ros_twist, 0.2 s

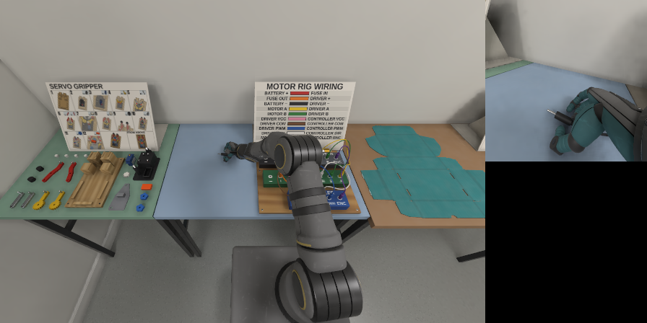R 603 246 -1, -1 62 -78, 100 2 0, 19, tips 14 18 90, 14 61 91, 6 37 62. Base. Head 0 52. Camera 15 159 702, 62 0 -79, 0 -100 0

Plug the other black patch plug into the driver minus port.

twist: {linear: {x: 0.000, y: 0.000, z: 0.000}, angular: {x: 0.00, y: 0.00, z: 0.00}}
gripper: {position: 0.012}
thumb: {thumb_x: 0.000, thumb_y: 0.020, thumb_z: 0.000}
index: {index_x: 0.000, index_y: -0.018, index_z: 0.000}
middle: {middle_x: 0.000, middle_y: 0.000, middle_z: 0.000}
cmd_vel: {linear: {x: 0.000, y: 0.000}, angular: {z: 0.00}}
head: {pan: 0.00, tilt: 0.00}
